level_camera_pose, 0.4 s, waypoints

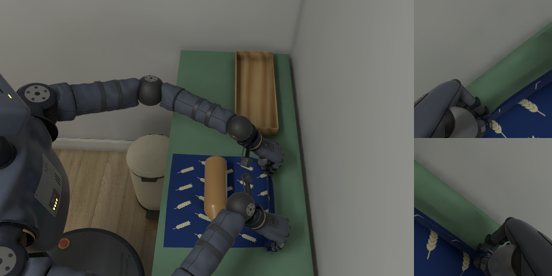R 199 1091 482, 1 100 0, 100 -1 -5, 0, tips 15 41 125, 22 52 126, 5 52 126, -12 47 122, -28 49 109. L 209 1092 704, 1 100 -1, -100 1 5, 0, tips 16 -41 124, 21 -52 126, 5 -46 125, -13 -47 122, -28 -49 110. Base. Camera 1107, 1 79 61, 100 -1 0
R550773371501600500600499495000t500500500i500500500m500500500r500500500l500500500 L552773426501600499400501505000t500500500i500500500m500500500r500500500l500500500 B500500500

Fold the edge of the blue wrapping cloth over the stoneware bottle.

R549772370500600500600500495000t505536481i496478490m500489494r500501500 L552772426500600500400500505000t504467482i497522490m500508495r500499500
